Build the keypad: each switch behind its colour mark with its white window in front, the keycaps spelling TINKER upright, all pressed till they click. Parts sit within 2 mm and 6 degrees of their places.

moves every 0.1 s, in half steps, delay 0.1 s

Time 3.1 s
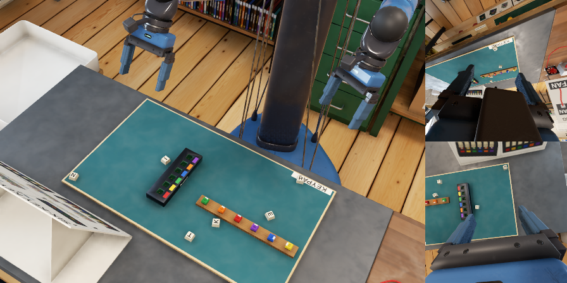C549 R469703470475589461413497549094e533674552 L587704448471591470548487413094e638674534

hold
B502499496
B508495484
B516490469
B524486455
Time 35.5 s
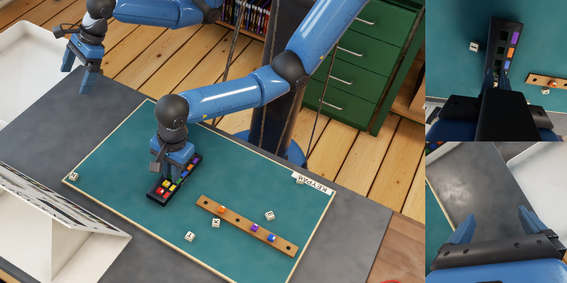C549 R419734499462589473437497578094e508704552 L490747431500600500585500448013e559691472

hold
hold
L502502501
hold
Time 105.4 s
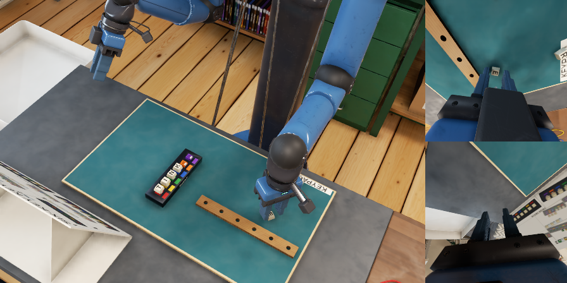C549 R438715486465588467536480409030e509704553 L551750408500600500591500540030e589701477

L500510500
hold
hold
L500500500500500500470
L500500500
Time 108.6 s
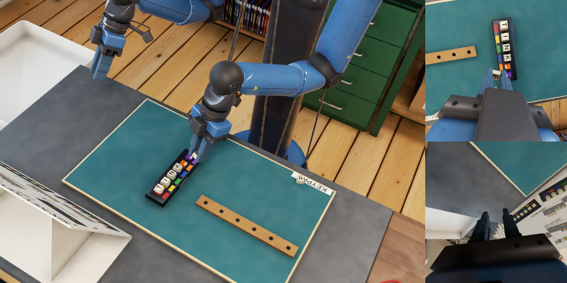C549 R439715486465588467536480409030e509704553 L503734437481597484432499573017e584702486

L467518520524460468500
L484524511511478481500
L497526505504492493500
L501524503501498498500
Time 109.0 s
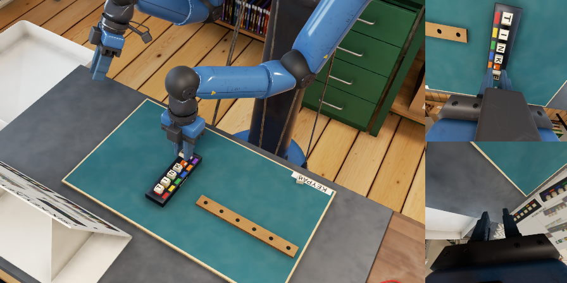C549 R438715486465588467536480409030e509704553 L497738441503600497416505554017e565696478

L500518500
L498510499
hold
hold
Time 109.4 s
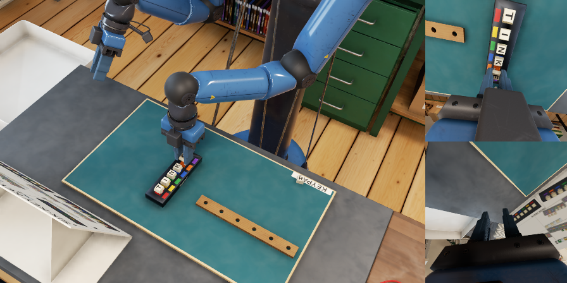C549 R438715486465588467537480409030e509704553 L497742441504600497415505553017e565696478

hold
L501508498
L501516498
L498514499
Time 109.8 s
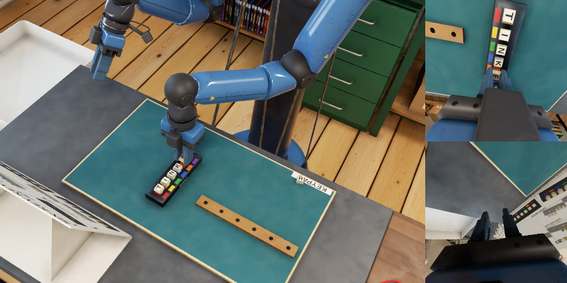C549 R438715486465588467537480409030e509704553 L497743441504600497415505553017e565696478

L498510499
L500512500
L500514500
L500516500
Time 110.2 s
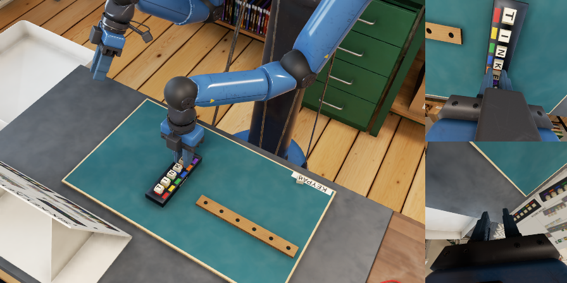C549 R439715486465588467537480409030e509704553 L497745441504600497415505553017e565695478

L500514500502500501500
L500506500
L500498500
L500494500
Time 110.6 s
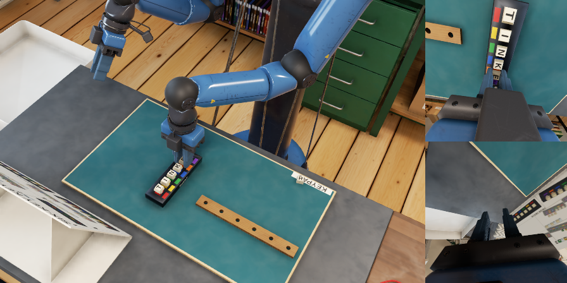C549 R439715486465588467537480409030e509704553 L497745441503600497415504553017e565696478

L500492500
hold
hold
hold
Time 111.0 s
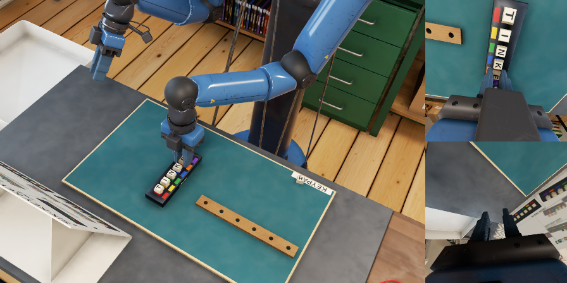C549 R438715486465588467536480409030e509704553 L497744441503600498415504553017e565696478

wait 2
L500500500
L500504500500500500513
L500502500
hold
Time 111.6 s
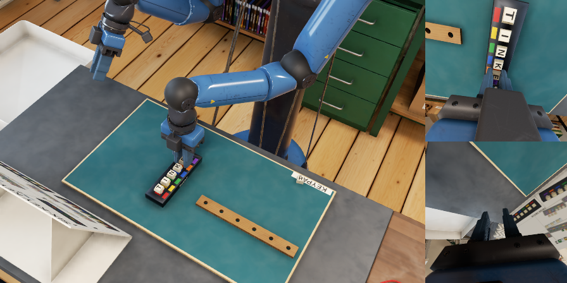C549 R438715486465588467537480409030e509704553 L497745441503600498415504553017e565696478

hold
hold
hold
hold
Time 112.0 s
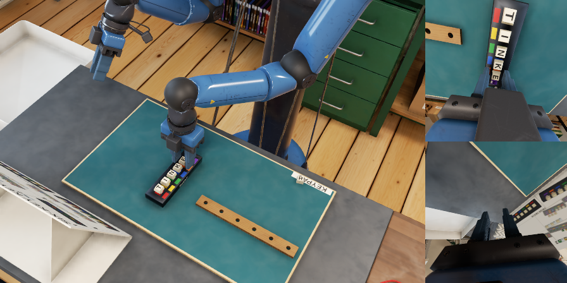C549 R438715486465588467536480409030e509704553 L497745441503600498415504553030e565696478

L502488501
L502474501498500503500
L507462500492506514500
L522456499486514527500
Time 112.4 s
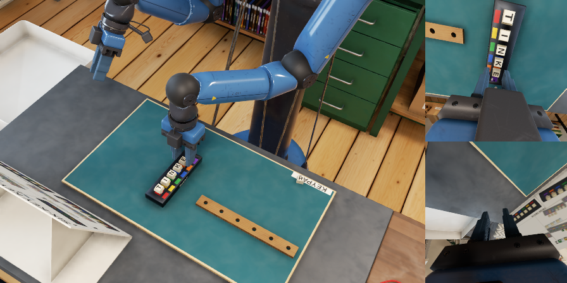C549 R438715486465588467536480409030e509704553 L497741441501600496416503554030e566696479

L550460498476528537500
L579470496466542540500
L604484495458552531500
L618494494456558515500
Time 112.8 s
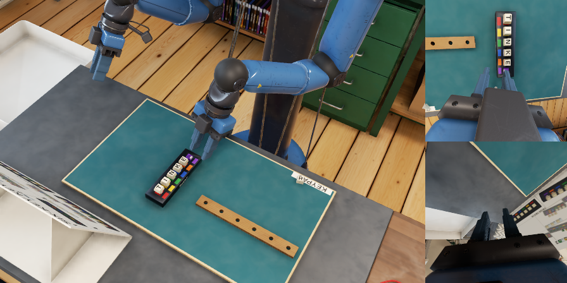C549 R438715486465588467537480409030e509704553 L510733440471594480432495573030e587703489

L623500493459556494500
L622500492466552479500
L622502492475550468500
L623502493483548462500
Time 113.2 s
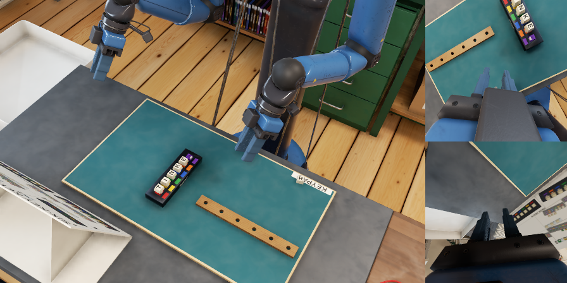C549 R439715486465588467537480409030e509704553 L537733438465589469469520593030e612702507

L623504493502546454500
L619508492519542449500
L603520492530534455500
L584534492534528467500
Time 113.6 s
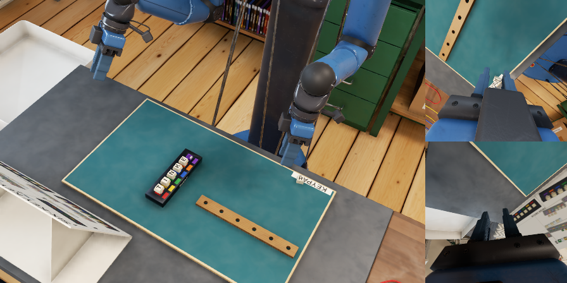C549 R439715486465588467537480409030e509704553 L562734437487597482509519598030e610701513

L556544496527518479500
L529548499516508489500
L512540500
L503528502502500497500
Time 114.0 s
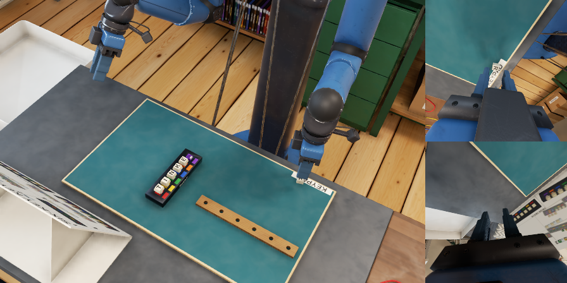C549 R438715486465588467537480409030e509704553 L573744436499600499521501598030e604703508

L501516503501500498500
hold
hold
hold
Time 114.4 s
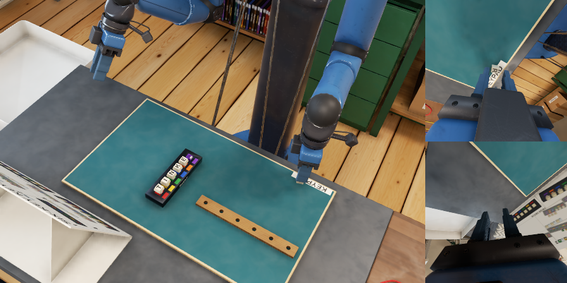C549 R438715486465588467536480409030e509704553 L573746436500600500521500598030e604703508

L499516497
L498530496
L499528497
L500518500
